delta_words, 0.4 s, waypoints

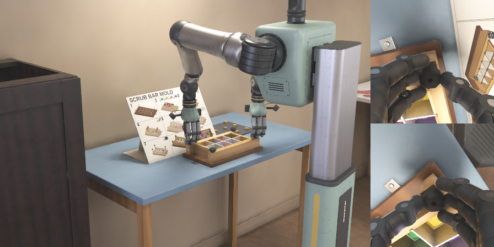R 316 715 2263, -2 100 0, 13 0 -99, 21, tips 0 -18 144, 23 13 145, 0 21 147, -23 13 145. L 16 715 2181, 1 100 -1, -41 1 91, 22, tips 0 18 144, 23 -12 145, 0 -21 147, -23 -13 146. Base. Camera 1638, 0 28 96, 100 1 0

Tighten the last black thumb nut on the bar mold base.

R right 2 near 2 cw 51 close 15t500506498i500500500m500491497r500501500 L right 2 down 1 cw 52 close 15t500496499i500499500m500510497r500499500 B500500500
